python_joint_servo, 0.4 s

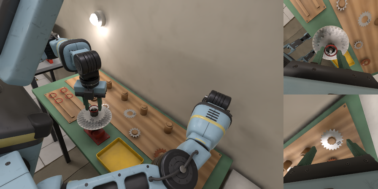R joints 108 32 -65 45 -109 99 -150, 661 -377 92, 0 1 -100, -34 -94 -1, 99. L joints 122 14 -80 108 99 -98 140, 391 -3 172, 1 -1 -100, 70 -71 1, 41. Torso joints 414. Base. Camera 139 -455 652, 61 49 -62, 69 -72 10
right.servo_j([1.880, 0.558, -1.136, 0.789, -1.900, 1.737, -2.619])
right.gripper.move(0.099)
left.servo_j([2.128, 0.244, -1.404, 1.891, 1.723, -1.712, 2.449])
left.gripper.move(0.041)
torso.move(0.414)
base.move(0.000, 0.000, 0.000)

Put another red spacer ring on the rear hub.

right.servo_j([1.880, 0.558, -1.136, 0.791, -1.900, 1.736, -2.618])
left.servo_j([2.131, 0.237, -1.412, 1.893, 1.715, -1.716, 2.456])
left.gripper.move(0.028)
